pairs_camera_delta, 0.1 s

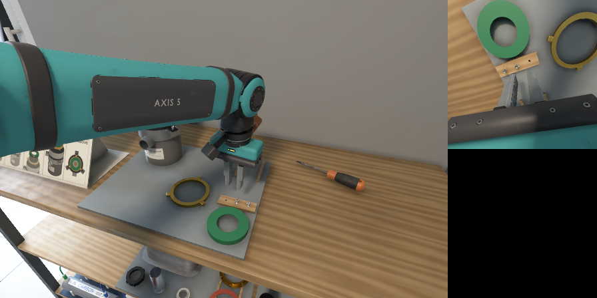R 26 80 563, -1 84 55, -90 -25 37, 19. Base. Camera 461, 0 -83 -55

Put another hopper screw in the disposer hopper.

position x=+10 y=+11 z=-3 rotation rx=+0.1 ry=-5.9 rz=-3.9
